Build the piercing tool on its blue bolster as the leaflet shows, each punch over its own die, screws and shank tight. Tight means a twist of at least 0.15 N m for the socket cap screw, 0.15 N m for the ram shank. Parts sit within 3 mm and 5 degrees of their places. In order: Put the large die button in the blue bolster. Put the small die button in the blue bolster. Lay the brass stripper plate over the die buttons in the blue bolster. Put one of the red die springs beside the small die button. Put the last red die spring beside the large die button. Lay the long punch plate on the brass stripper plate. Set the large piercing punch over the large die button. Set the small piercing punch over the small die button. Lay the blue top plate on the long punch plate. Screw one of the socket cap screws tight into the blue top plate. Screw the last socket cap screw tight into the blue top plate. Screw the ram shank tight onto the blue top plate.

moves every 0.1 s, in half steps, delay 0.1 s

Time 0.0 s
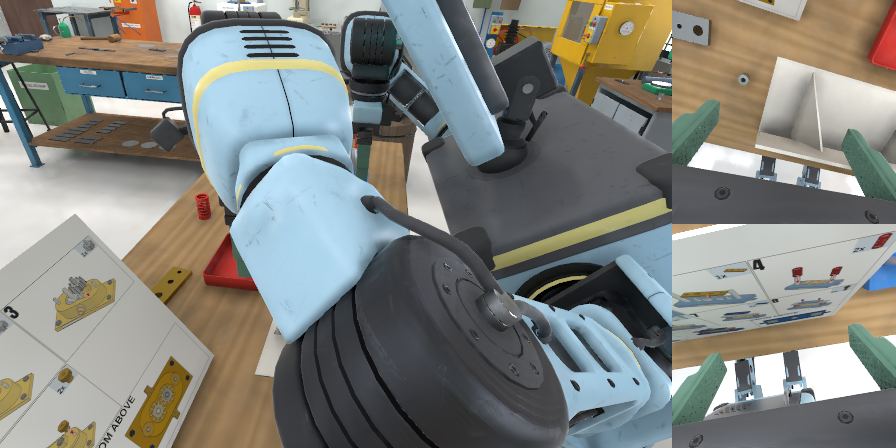C534 R515576418500600501507499600110e527543493 L478570347499600500507500600110e509536280

hold
R500496500e489510497 L500494500e492508500
R500482500e471522491 L502482500e478520503
R500468500500500502500e463522483 L500468502e473518507
R500456500e464514478 L500454502500500502500e474508513
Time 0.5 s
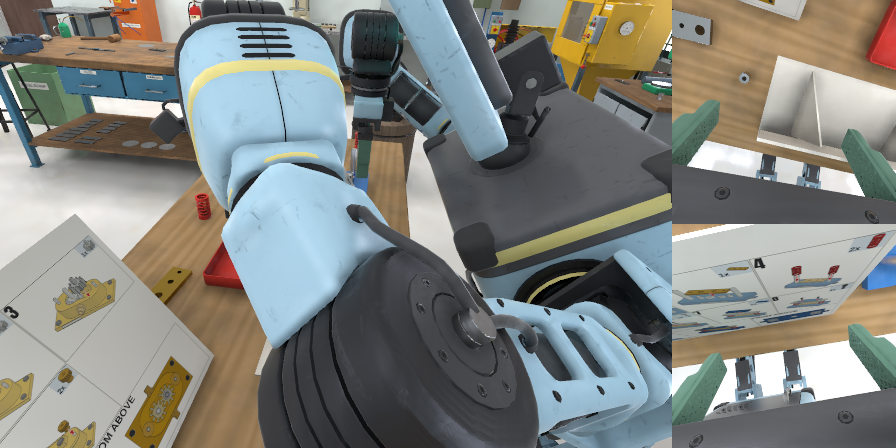C534 R516573418500600501507499600110e524545492 L479567347499600500507500600110e507538280

R500448500e469502477 L502446500e481496515
R502452500e484486484 L502452500e489486513
R502460500e496474491 L500460500e494480510
R500464502e503468497 L500464500e500472506
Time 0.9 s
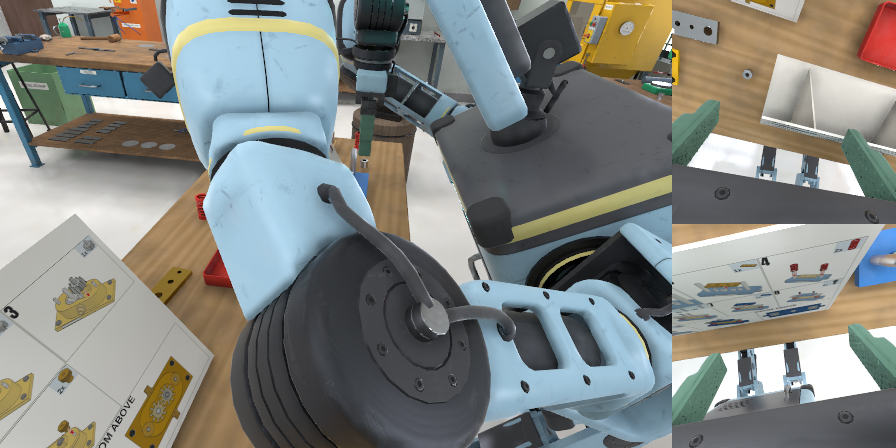C534 R516562418500600501507499600110e518544487 L479555347498600501506499600110e503537283

R500462500e506464499 L500462500e503466503
R500462500e508460500 L500462500e505462503
R500462500e508458500 L500462500e507460502
R500464500e511460501 L500464500e507460502
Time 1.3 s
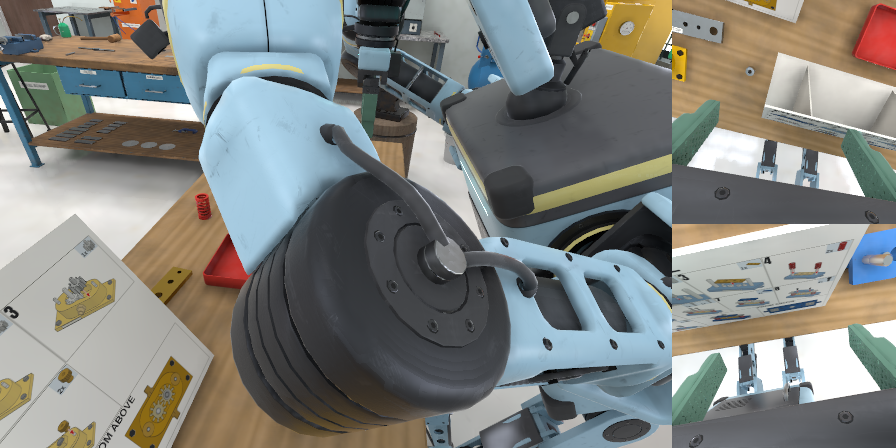C534 R516554418499600501507499600110e519538487 L479548347498600500506500600110e503531284

R498472500e511466503 L498474500e506466500
R496488501e507480504 L496490501500502498500e504480499
R498500500500500498500 L496502501
hold
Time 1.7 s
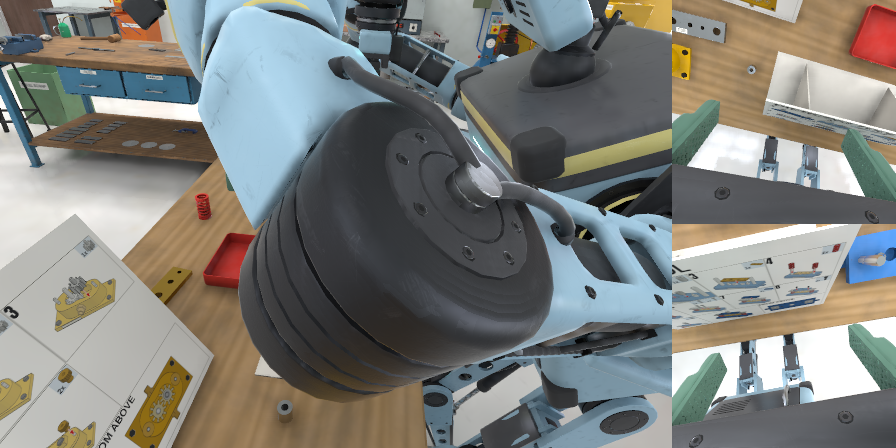C534 R516550418500600501507499600110e521531488 L478543347499600500507500600110e505524284

hold
hold
L501500496
L491510480e512494481
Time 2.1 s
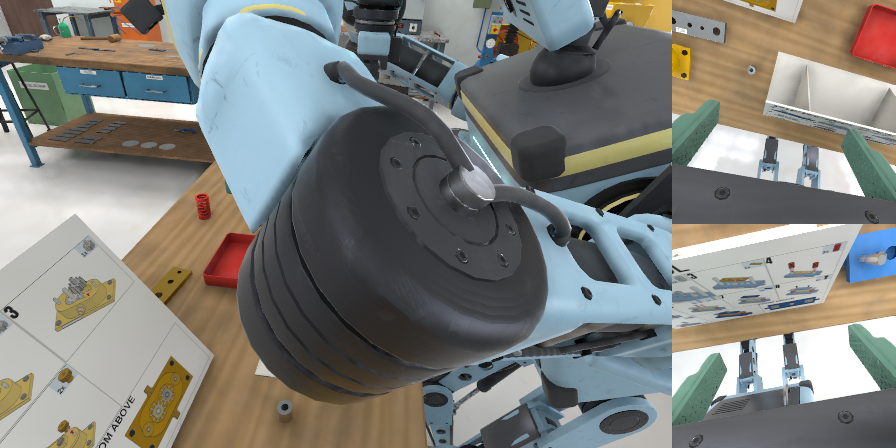C534 R516550418500600500507500600110e521531488 L478544347499600500507500600110e505524284

L478524462e522486466
L464538439500498500500e531486451
L459544426e534486448
L462542431e528496456
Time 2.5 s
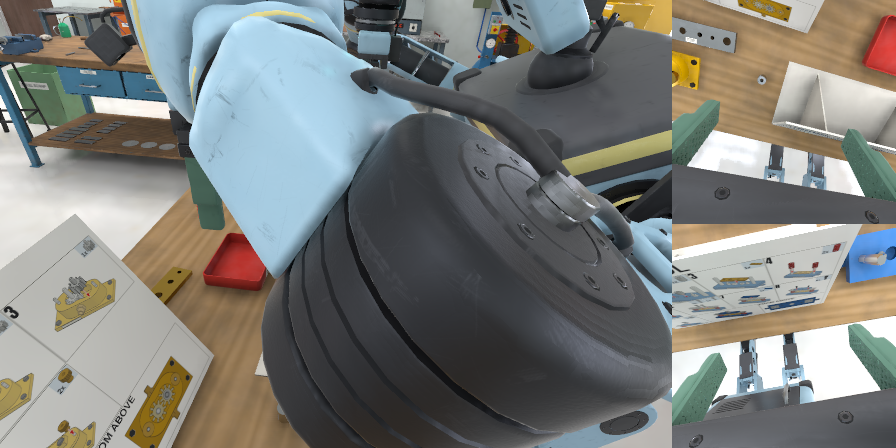C534 R516550418500600500507500600110e521531487 L472550337499600500507500600110e509522277

L473530451e514510472
L485514475500500500500e507506486
hold
L500498500500500500500
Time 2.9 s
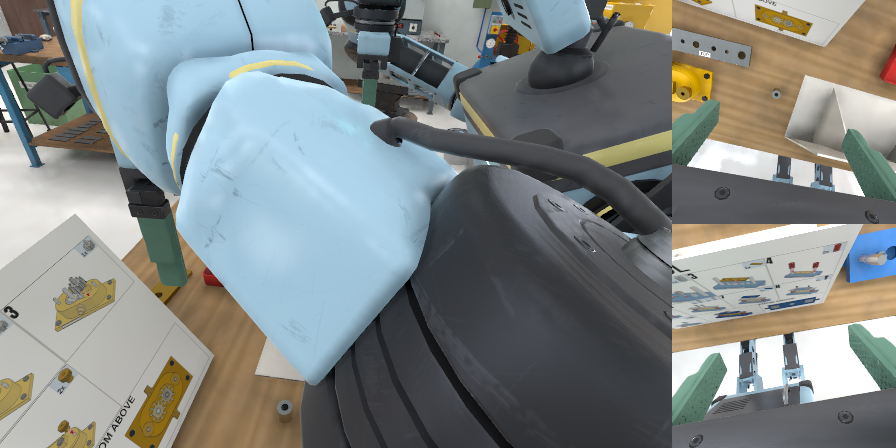C534 R515550418500600500507500600110e521531487 L467556328500600500507500600110e513523270

hold
hold
B499498500
B498495499
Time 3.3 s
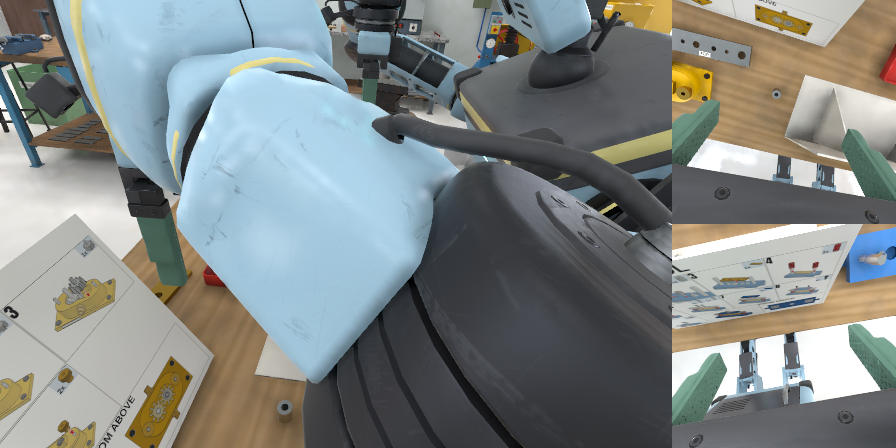C534 R515550418500600500507500600110e521531487 L467556328500600500507500600110e513523270

R500500502 B497491499
B496487499
B495484499
B494481498
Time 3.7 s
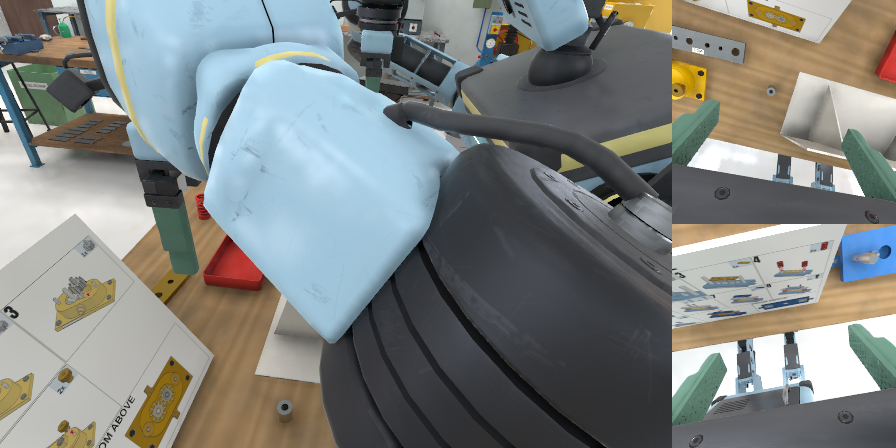C534 R517550423500600501507499600110e523531491 L469556333500600500507500600110e514523274

B493478497
B492475497
B491472497
B491470497
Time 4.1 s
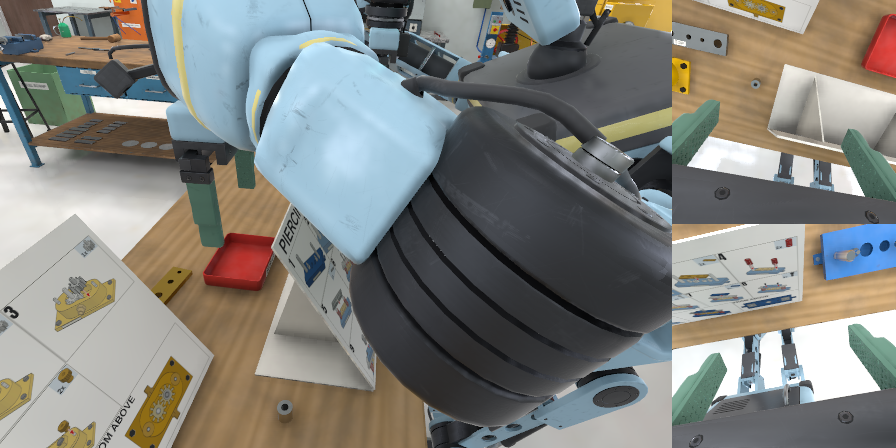C534 R522550433500600501508499600110e527531501 L473556344500600500508500600110e517523283

B490468497
B489465497
B489464496
B488463496
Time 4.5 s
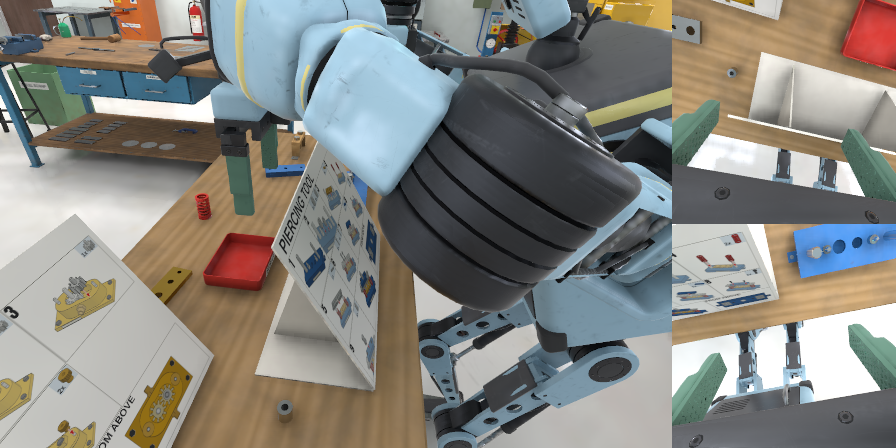C534 R528550448500600501509499600110e534531515 L478556359500600500509500600110e521523298

B488463496
B488462496
B488461496
B488462496
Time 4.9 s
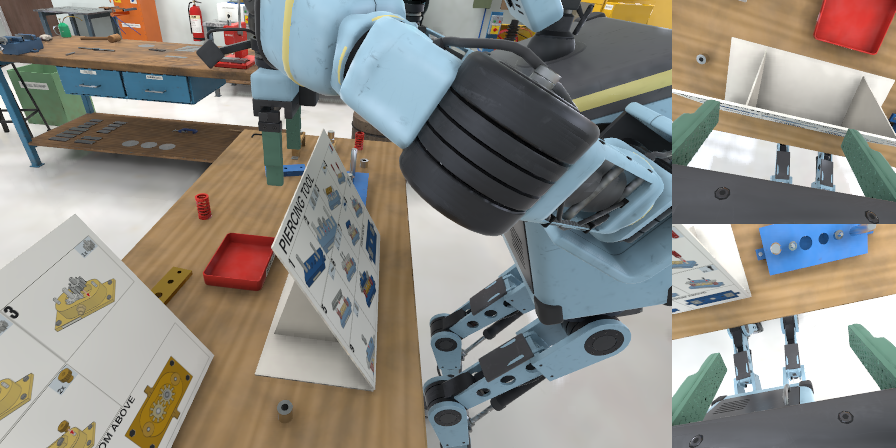C534 R535550465500600500510500599110e542531532 L484556377500600500510500599110e527523315

B488462496
L500500500 B488464496
B488465497
B489466497
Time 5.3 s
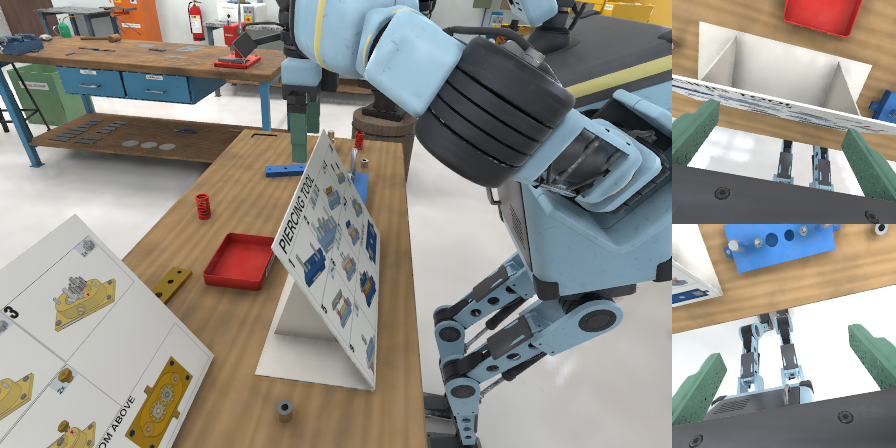C534 R543550482500600500511500599110e551531549 L491556395500600500511500599110e533523332

B490468497
B491470496
B492473497
B492476498
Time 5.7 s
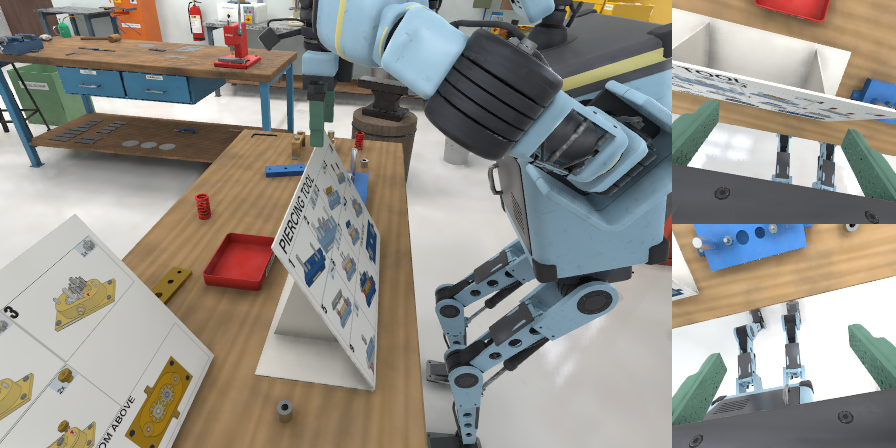C534 R549550496500600500512500599110e558531563 L496556409500600500512500599110e538523346

B493479498
B494482498
B496485498
B497489499
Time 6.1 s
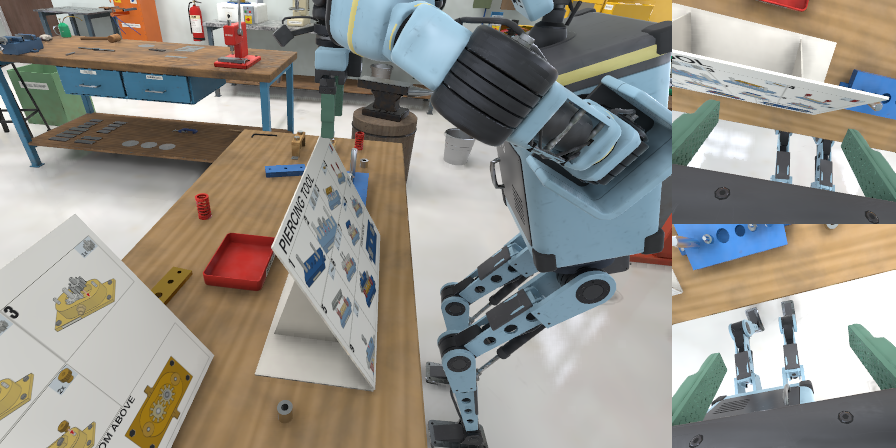C534 R554550505500600500513500599110e563531573 L500556418500600500513500599110e541523356

B498492499
hold
hold
hold
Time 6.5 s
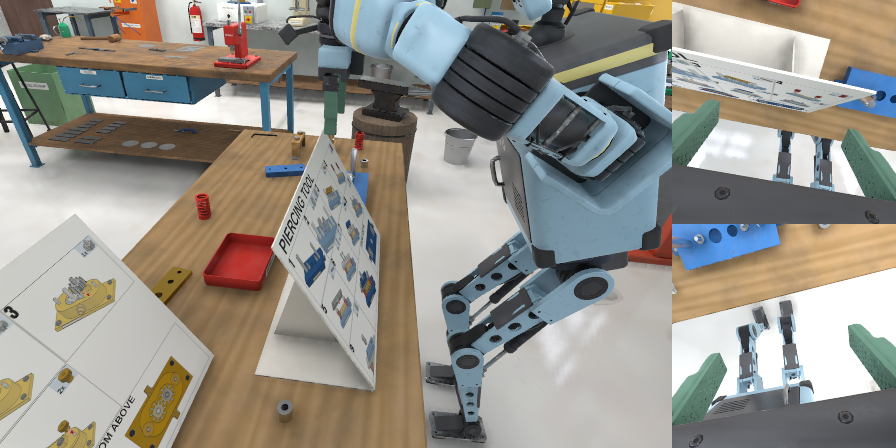C534 R555550508500600500513500599110e565531576 L501556421500600500513500599110e542523360

hold
hold
hold
R492520509500514500460e514500517
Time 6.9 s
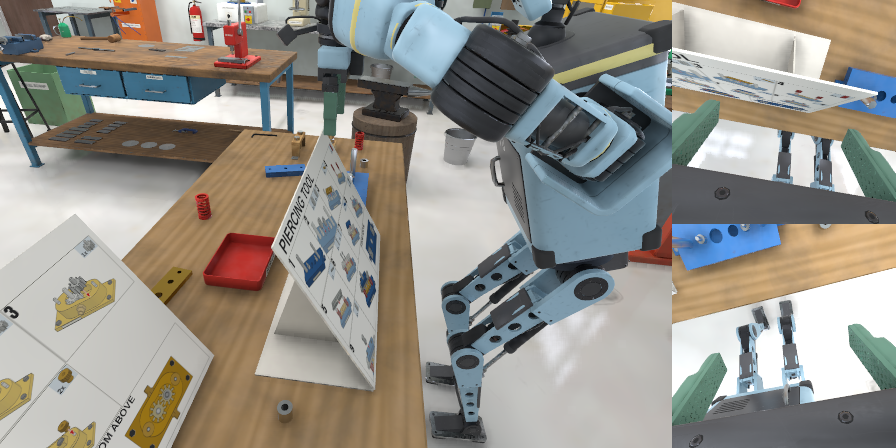C534 R555550508500600500513500599110e565531576 L501556421500600500513500599110e542523360

R485544518500530500460e530500535
R476568531498546501460e547498548
R468584539498560501467e551500549
R463592543498566501500e541518542
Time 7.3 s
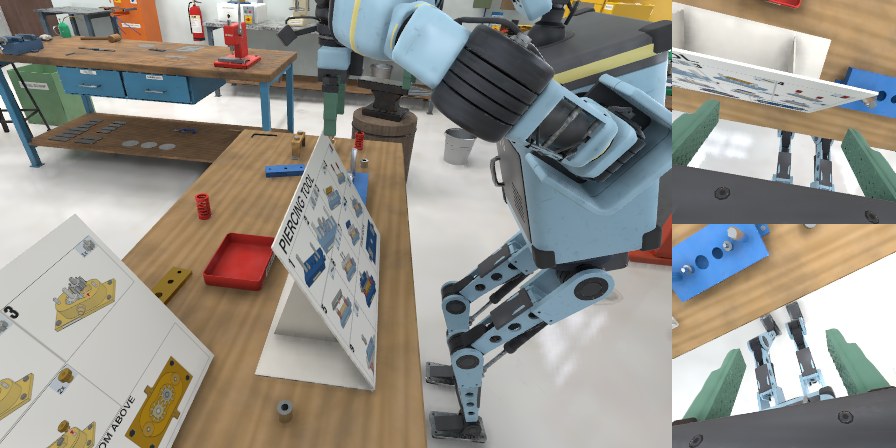C534 R550561513500600500539500592066e570531582 L501556421500600500513500599110e542523360

R461598544500570500500e529538537
R461600544500570500500e524548530
R461600544500570500500e521546527
R463596543501570502500
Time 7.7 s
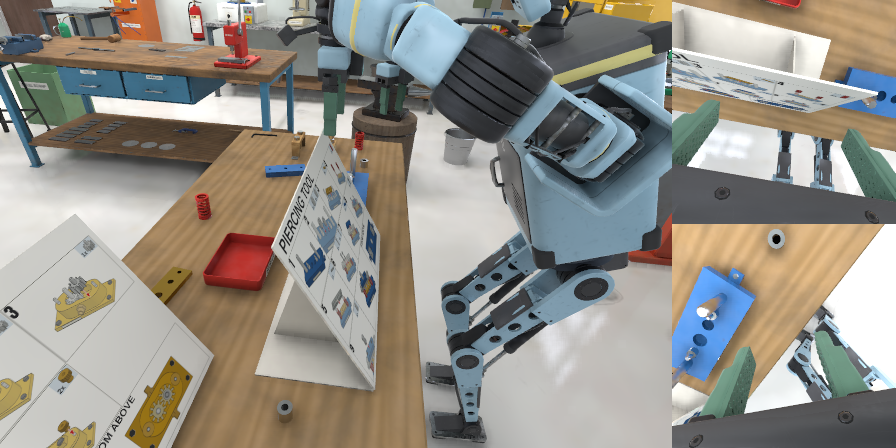C534 R541586524501600500584500554054e579540592 L501556421500600500513500599110e542523360

R464598545501570502500
R463596543500568500500
R465590543500564500500
R471574534501552502500
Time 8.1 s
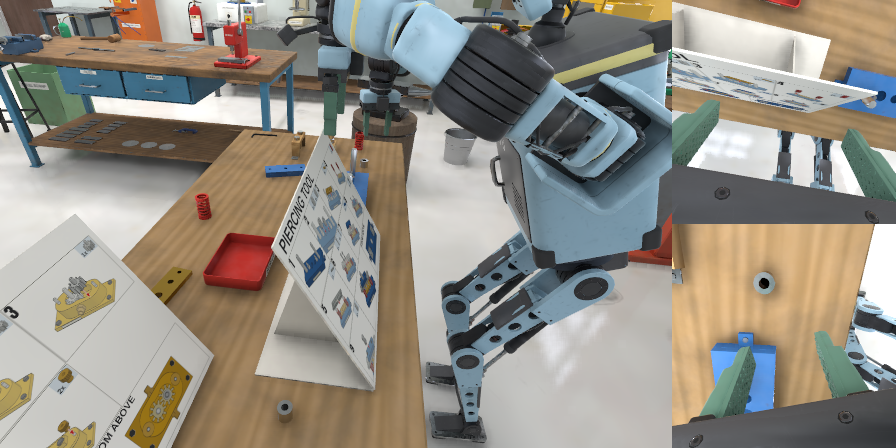C534 R534604532501600500599499511054e581548594 L501556421500600500513500599110e542523360

R478552524501538502500
R489526512500520500500
hold
R500500500
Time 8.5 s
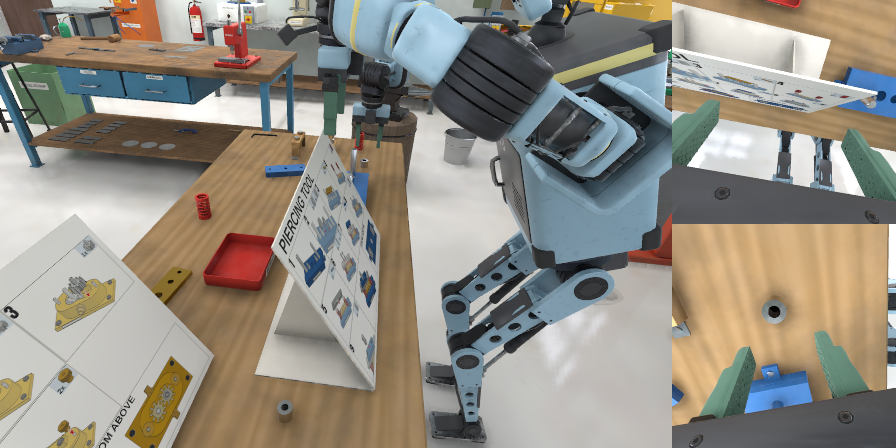C534 R530614537500600500599500487054e582553595 L501556421500600500513500599110e542523360

hold
R501504502
R499520509
R495540518
R495556523
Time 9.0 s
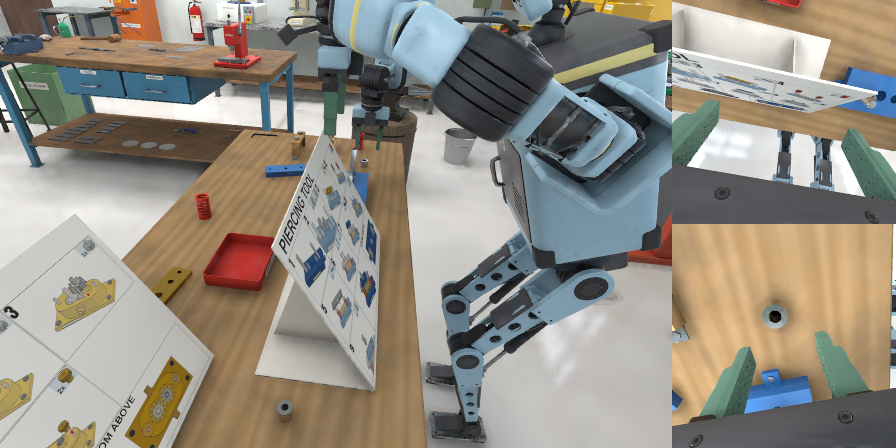C534 R530617538500600500599500487054e582554595 L501556421500600500513500599110e542523360

R496562520
R497554511
R499538504501500502500
R500518500
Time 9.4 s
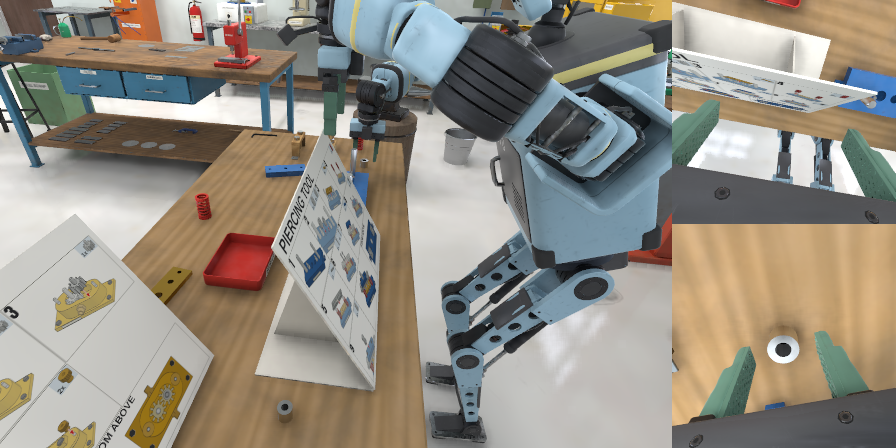C534 R529630541500600500599500488054e584560596 L501556421500600500513500599110e542523360

hold
hold
R500500500500500500460
R500500500500500500460
R500500500500500500460
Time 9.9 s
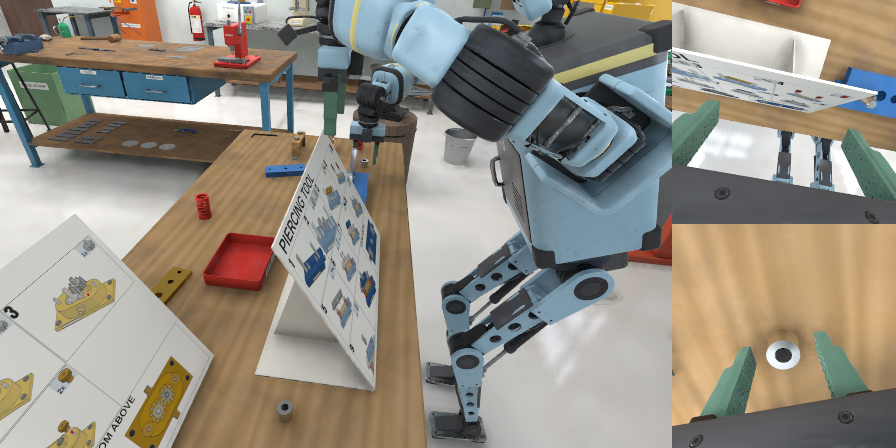C534 R529630541500600500599500487039e584560596 L501556421500600500513500599110e542523360

R500500500500500500461
hold
hold
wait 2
R500476500
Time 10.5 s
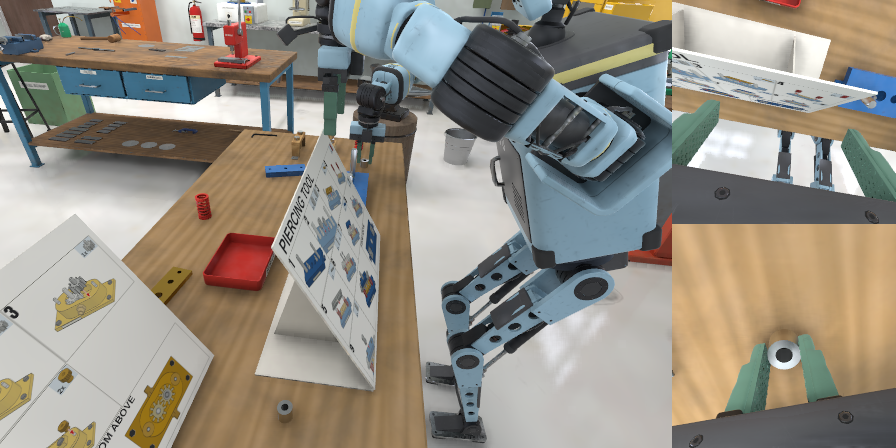C534 R529630541500600500599500487027e584560596 L501556421500600500513500599110e542523360

R501446497
R502416493
R505402484
R514412451e480462490
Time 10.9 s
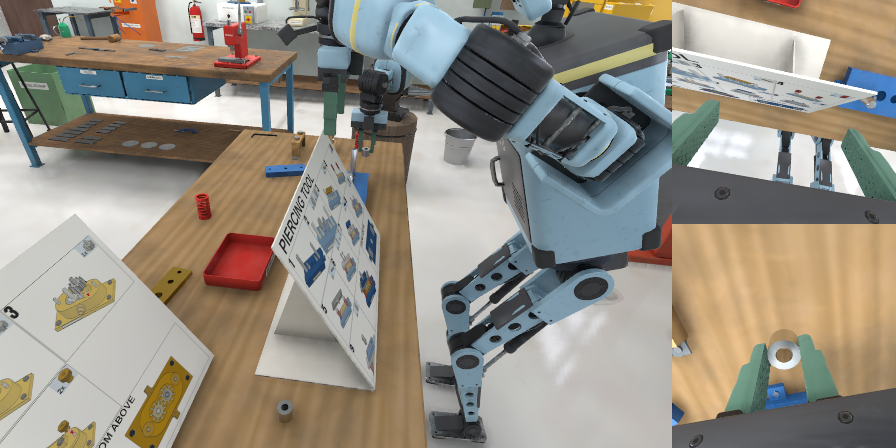C534 R529617540499600500599501487027e584557596 L501556421500600500513500599110e542523360

R526438418e457468472
R529472399
R523498388
R505512385
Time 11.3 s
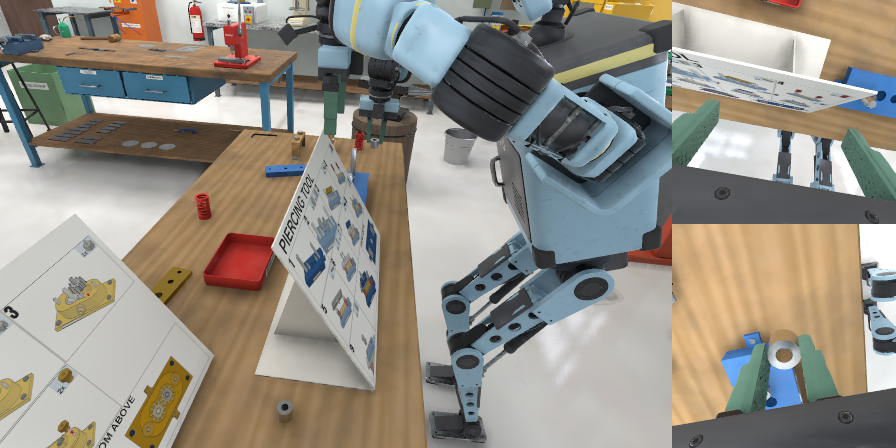C534 R535607519500600501599500488027e572551588 L501556421500600500513500599110e542523360

R479514389e421504418
R454514395e425504410
R436514403498500501500e435506407
R427516410
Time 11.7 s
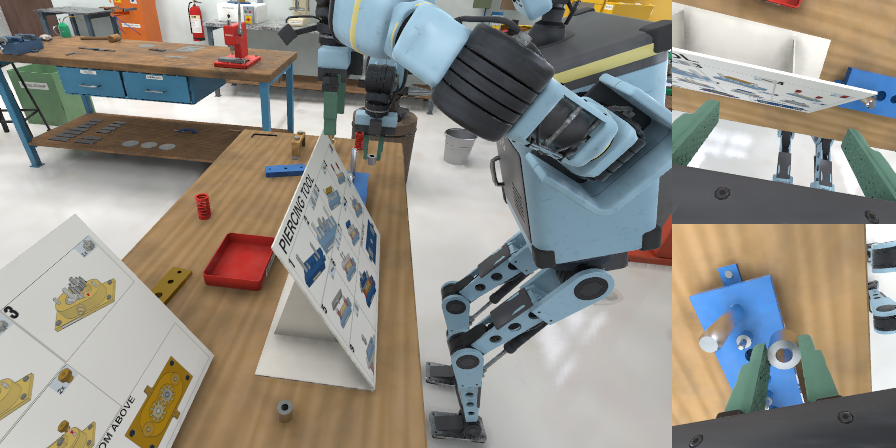C534 R527610496500600501599500487027e555552568 L501556421500600500513500599110e542523360

R426518421
R450534449
R473542475
R489530493
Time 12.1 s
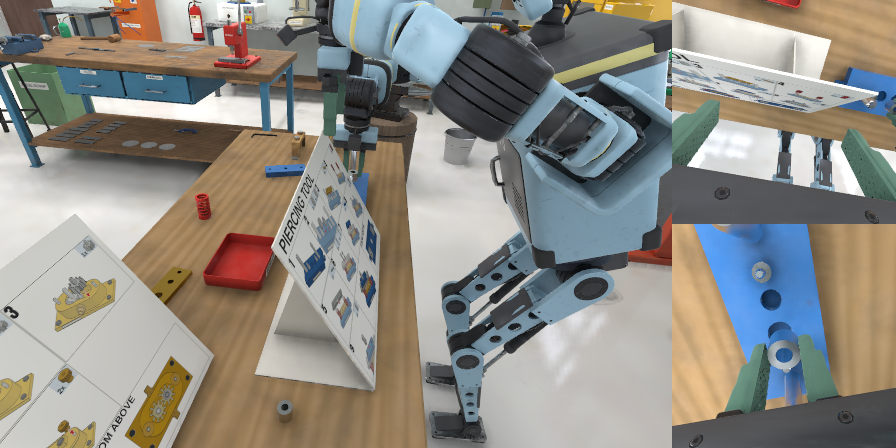C534 R516615483500600500599500487027e549555555 L501556421500600500513500599110e542522360

hold
hold
hold
R500512500
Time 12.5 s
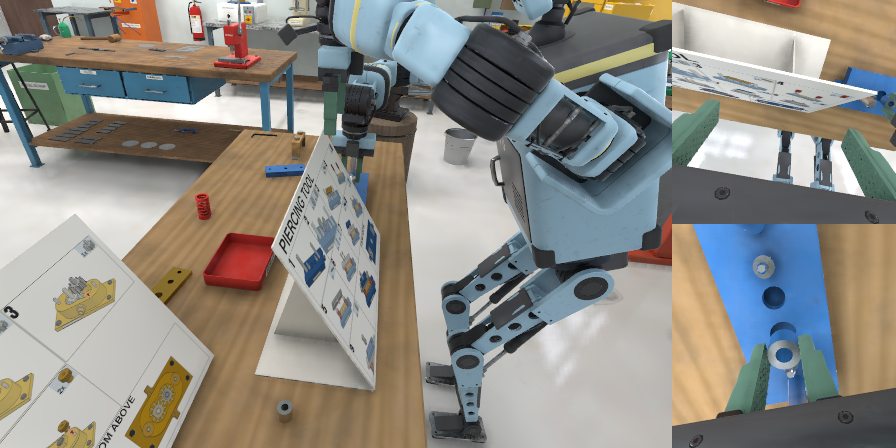C534 R515618483500600500599500487027e549557554 L501556421500600500513500599110e542522360

R499526498
R499528498
R497520499
R498516501
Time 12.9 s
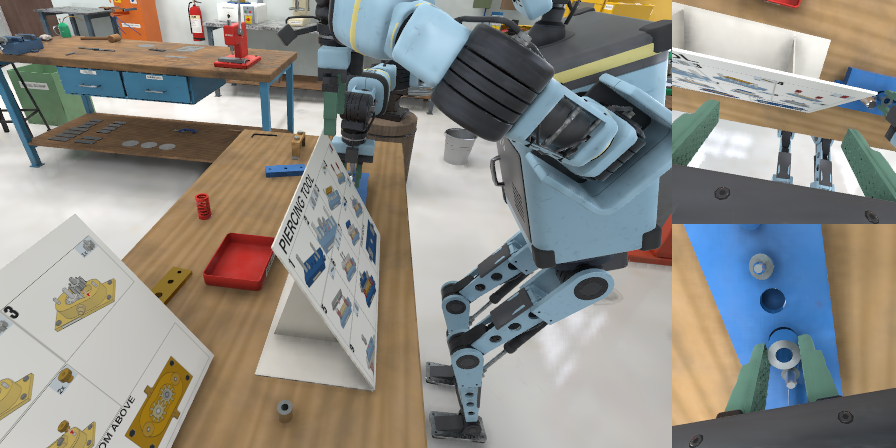C534 R515622483500600500599500487027e549559554 L501556421500600500513500599110e542522360

R500514500
R500516500
R501518502
R501512502
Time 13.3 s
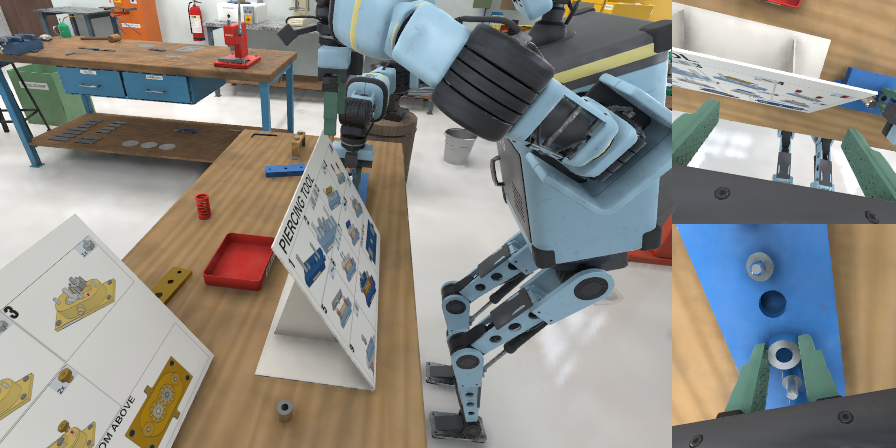C534 R515626483500600500599500487027e549561553 L501556421500600500513500599110e542522360

R501504502
hold
hold
R501504502502500499510
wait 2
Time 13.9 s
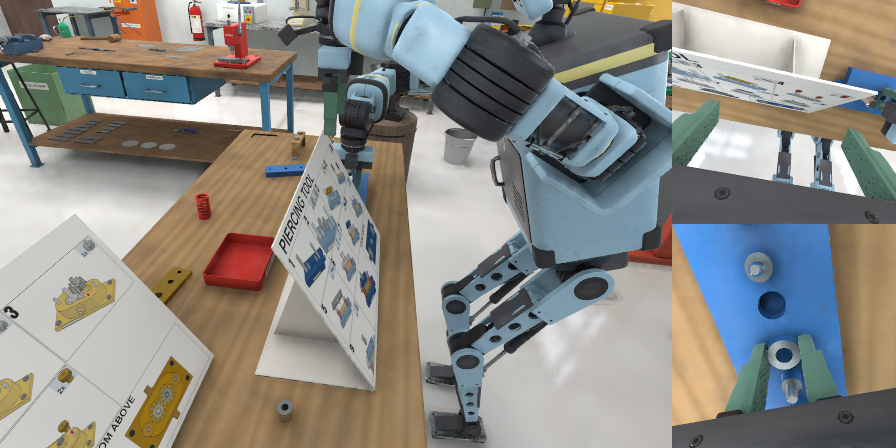C534 R515626483500600500599500487028e549562553 L501556421500600500513500599110e542522360

hold
hold
hold
R500474500 L503500489500484500460
R501444502 L504500473501466502460
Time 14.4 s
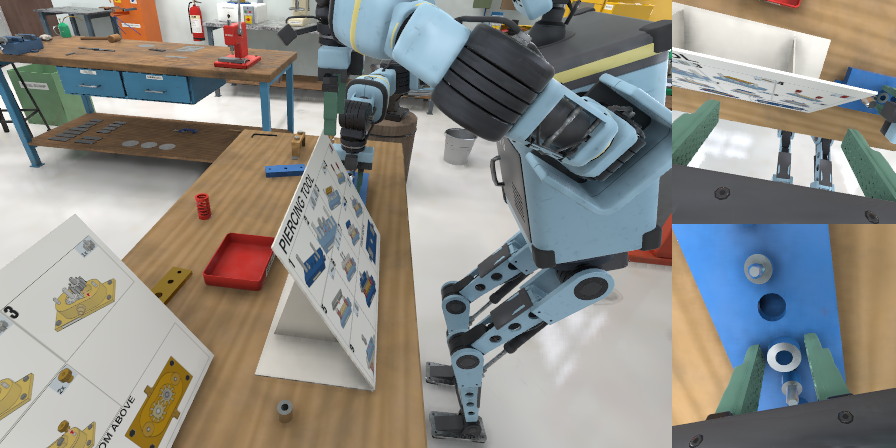C534 R515626483500600501599500488037e549562553 L501556421500600500512500599110e542522360

R499412511 L508500458499450503460
R502394527 L509502449499434503460
R503398556 L510502444499428503472
R505416582e534452567 L511502442499426503500e533500460
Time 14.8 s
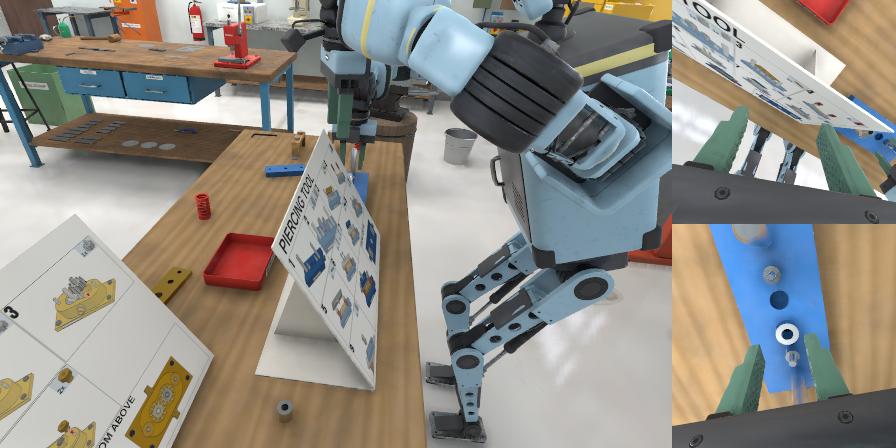C534 R515607487500600500599501488037e549553556 L502556411498600499470500595054e546523353

R506442605e545466582 L511502442497424503500e534498462
R510468617e555486587 L512500444497426503500e531504465
R510486625e563500587 L511502442496426501500e528504470
R508494623e567500579 L511500442496426501500
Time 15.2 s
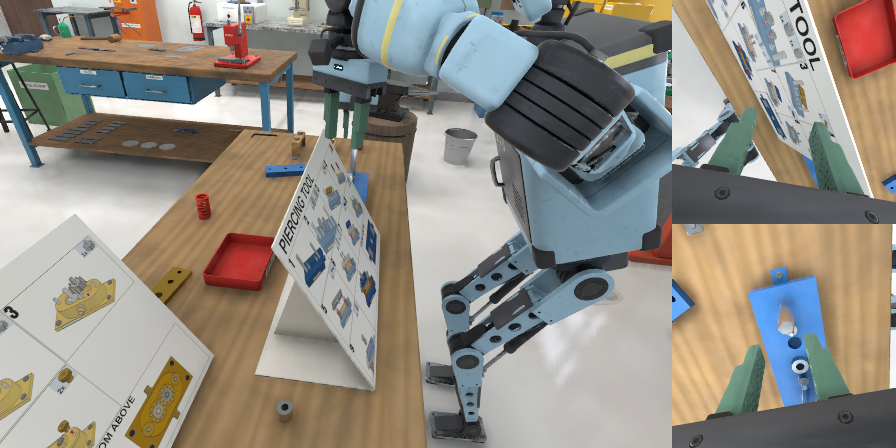C534 R517596511500600500599500488037e559546573 L505557398497600496423500564048e553524345

R508500623 L509502443496426501500
R508498625500500500500 L508502441496426501500
R508496625 L508502441496424499500
R508496623 L507500443496426499500
